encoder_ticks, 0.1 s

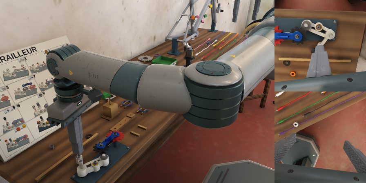R joints 124 95 -95 130 -73 113 -106, 326 -500 1009, 0 0 -100, -56 -83 0, 128. L joints 38 87 -38 89 87 -90 -169, 457 694 846, 0 0 -100, -18 98 0, 0. Torso joints 614. Base. Camera 3 1075 1323, 49 -74 -46, -83 -56 0
3464,3128,964,3531,1223,3338,837,128,2481,3032,1613,3056,3041,1026,123,0,614,0,0,2048

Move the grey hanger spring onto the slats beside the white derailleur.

3464,3128,964,3531,1223,3338,837,128,2479,3034,1612,3059,3041,1030,125,0,614,0,0,2048
